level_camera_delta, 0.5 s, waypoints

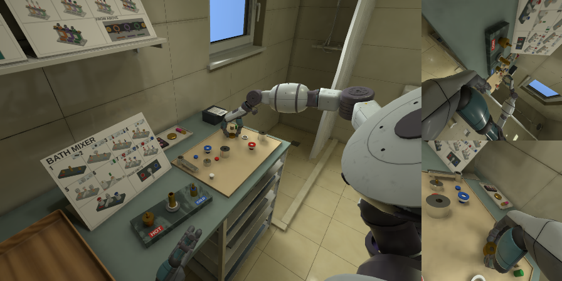R 114 674 1066, 0 100 0, -99 0 17, 32, tips 21 30 153, 34 81 155, 9 83 154. L -59 532 334, 51 -52 68, 4 -78 -63, 119, tips 21 14 152, 30 -130 154, 6 -130 154. Base. Camera 1504, -1 56 83, 100 1 0

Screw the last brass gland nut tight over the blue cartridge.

R495459487501501500485t501508499i499495499m500497499 L500500500500500500500t500500500 B500500500
